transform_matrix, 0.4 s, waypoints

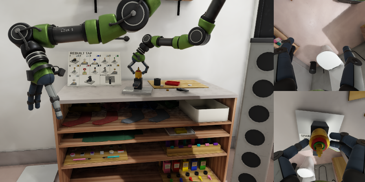R 632 -197 127, -1 0 -100, -79 -61 1, 48, tips 0 -33 130, 12 32 131, -12 32 131. L 443 593 129, 0 0 -100, -100 0 0, 126, tips 0 75 145, 12 -74 147, -12 -74 147. Base. Camera -142 906 344, 56 -79 -24, -81 -58 1
right matrix: 0.607 -0.795 -0.009 0.632 -0.795 -0.607 -0.003 -0.197 -0.003 0.009 -1.000 0.127; gripper: 0.048; thumb: 0.000 -0.033 0.130; index: 0.012 0.032 0.131; middle: -0.012 0.032 0.131
left matrix: 0.000 -1.000 -0.002 0.443 -1.000 0.000 -0.002 0.593 0.002 0.002 -1.000 0.129; gripper: 0.126; thumb: 0.000 0.075 0.145; index: 0.012 -0.074 0.147; middle: -0.012 -0.074 0.147
base: 0.000 0.000 0.000

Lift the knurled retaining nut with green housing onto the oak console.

right matrix: 0.289 -0.957 -0.001 0.633 -0.957 -0.289 -0.001 -0.195 0.001 0.001 -1.000 0.128; gripper: 0.038; thumb: 0.000 -0.027 0.129; index: 0.012 0.027 0.130; middle: -0.012 0.028 0.131
